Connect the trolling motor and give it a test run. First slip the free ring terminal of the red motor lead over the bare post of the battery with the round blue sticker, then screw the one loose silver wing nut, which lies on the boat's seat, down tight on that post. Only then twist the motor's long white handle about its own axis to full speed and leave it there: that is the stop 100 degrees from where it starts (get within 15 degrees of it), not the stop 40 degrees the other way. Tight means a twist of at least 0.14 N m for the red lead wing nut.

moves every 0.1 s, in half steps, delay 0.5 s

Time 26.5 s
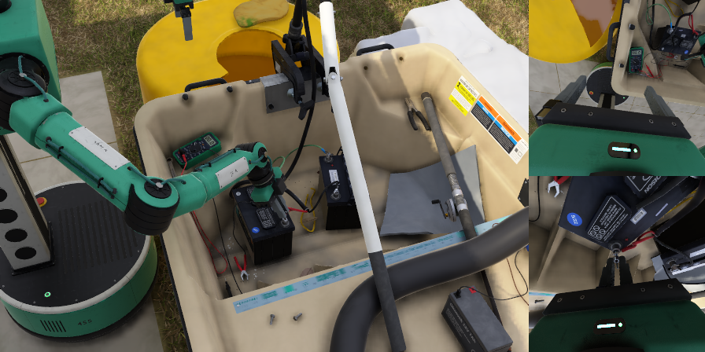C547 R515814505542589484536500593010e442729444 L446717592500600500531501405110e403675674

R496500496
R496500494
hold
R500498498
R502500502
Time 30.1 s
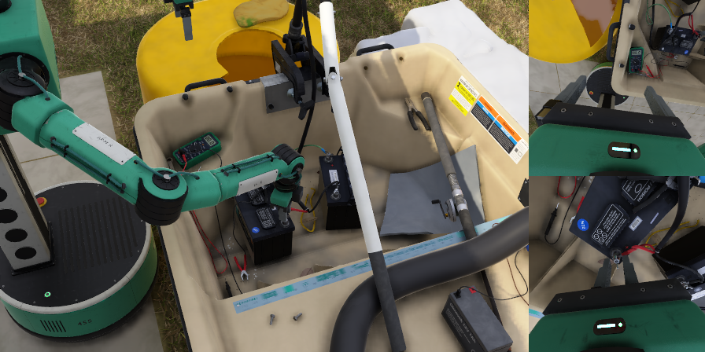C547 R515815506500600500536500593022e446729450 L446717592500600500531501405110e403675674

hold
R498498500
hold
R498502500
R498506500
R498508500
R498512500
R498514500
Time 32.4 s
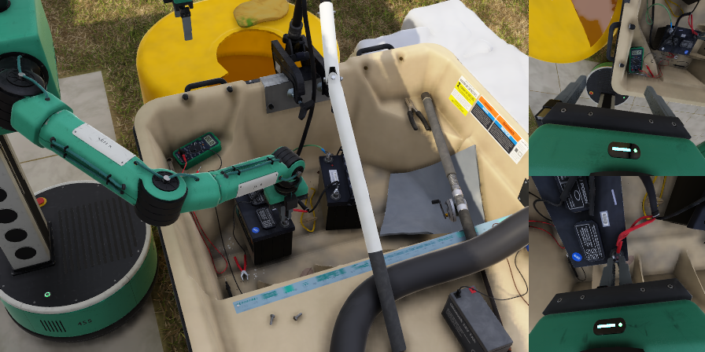C547 R516817505500600500593500537008e446731451 L446717592500600500531501405110e403675674

hold
R498502500498500500494
R498496500498506500500
R498496502500540500500
R498496502500578500500
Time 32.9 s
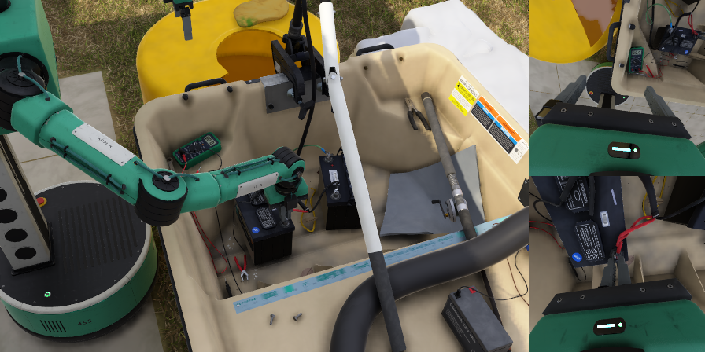C547 R515817505500600501593500537006e446731451 L446717592500600500531501405110e403675674

R498496502500598500500
R498496502500602500500e500506504
R500496502500602500500
R500496502500600500500
R500496502500602500500e502502506
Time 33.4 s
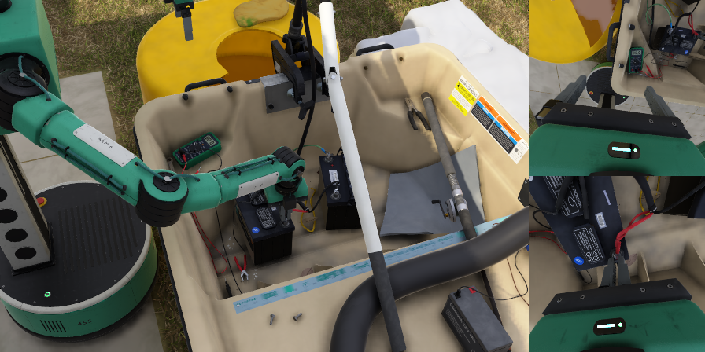C547 R515817505499600500598501518006e446731451 L446717592500600500531501405110e403675674

R500496502502600502500
R500496500502600502500
R500496500500602500500
R502496500498602500500e502504506
R502496500500600500500
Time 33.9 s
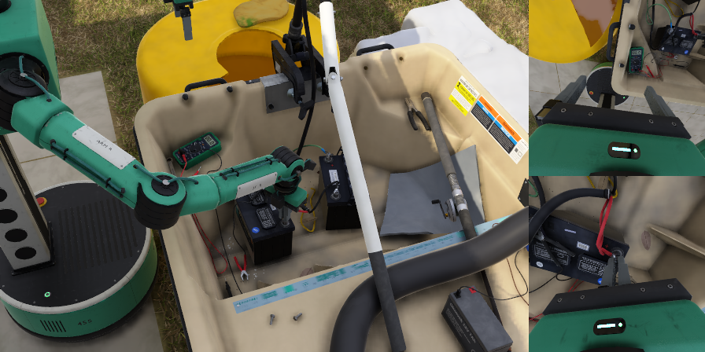C547 R515817505500600500573500432006e445732450 L446717592500600500531501405110e403675674

R502496500500602500500
R500496498500602498500
R500496498498602500500e500504504
R500496498500600500500
R500496498498602500500
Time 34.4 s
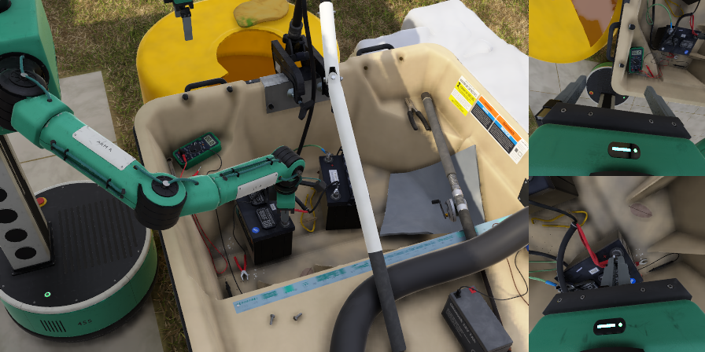C547 R515817505499600500490500400006e445733451 L446717592500600500531501405110e403675674

R498496498500602500500
R498496500500602500500e500504504
R498496500500602500500
R498496500498600500500
R500496502500594500525
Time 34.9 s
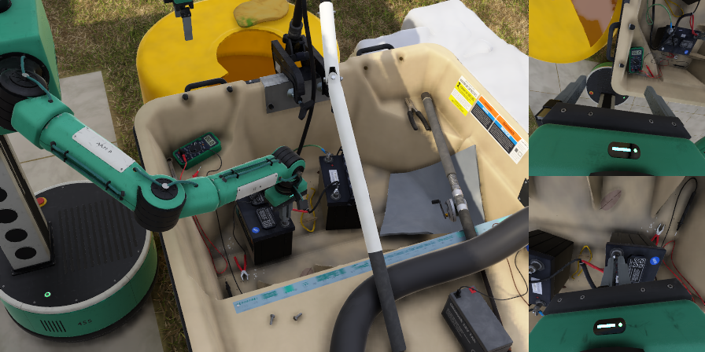C547 R515817505500600500414500449006e444735451 L446717592500600500531501405110e403675674

R500496502500560500500
R498498500500522500500
R498498500500504500500
R498496500500494500500
R498496502500454500500e506492506
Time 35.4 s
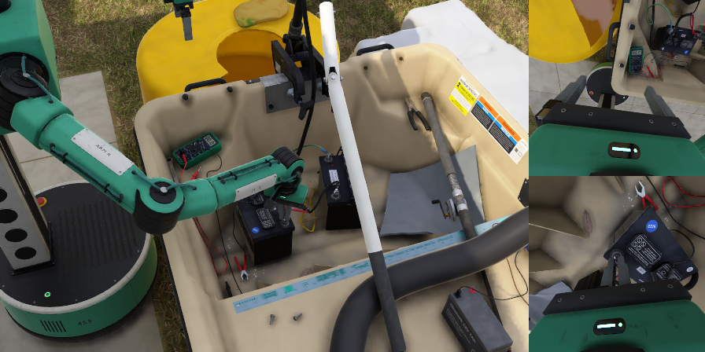C547 R515817505500600500407500538008e443737450 L446717592500600500531501405110e403675674

R498496502500414498500
R498498502500394498500
R496498500500390498500
R498498500500390498500e506492504
R498498500500390498500
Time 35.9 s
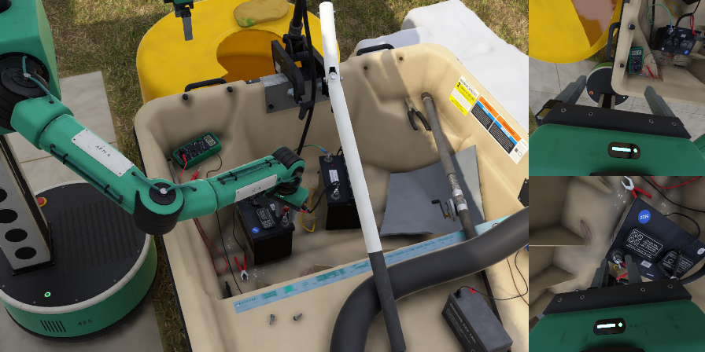C547 R515817505500600500413500549031e443738451 L446717592500600500531501405110e403675674

R500496502500390500500
R498496500500390500500
R498496500500390498500e506494506
R496498500500390498500
R496498500498390498500
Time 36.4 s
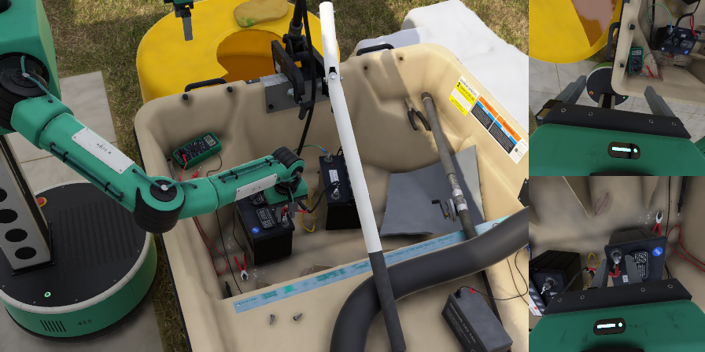C547 R515817505500600500411500455031e444735450 L446717592500600500531501405110e403675674

R496498500498390498500e506494506
R498498500500390500500
R500496500500390500500
R498496502500390498500e506494506
R498496502500390498500
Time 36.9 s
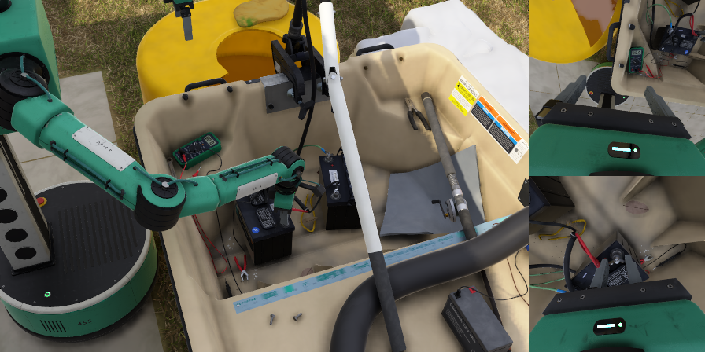C547 R515817505500600500491500400031e445734450 L446717592500600500531501405110e403675674

R498496500500390498500
R498498500500390498500
R498498500500392498500e508494508
R498498502500390498500
R498496502500390498500
